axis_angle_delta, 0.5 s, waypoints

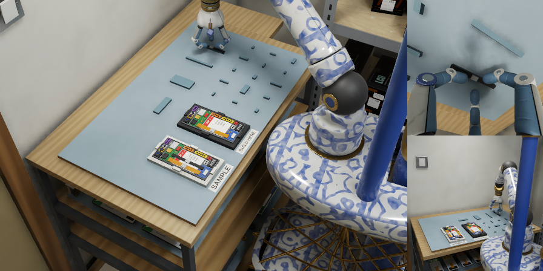R 548 -285 31, 0 0 -100, 99 -13 0, 31, tips 0 -23 132, 20 12 133, -21 12 133. Base. Camera -28 999 1120, 29 -61 -74, -91 -40 -3

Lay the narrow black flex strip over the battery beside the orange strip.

position: 0.0 0.0 -0.9; gripper: 1.5; thumb: 0.0 0.7 0.0; index: -0.9 -0.5 0.0; middle: 0.9 -0.5 0.0
base: 0.0 0.0 0.0
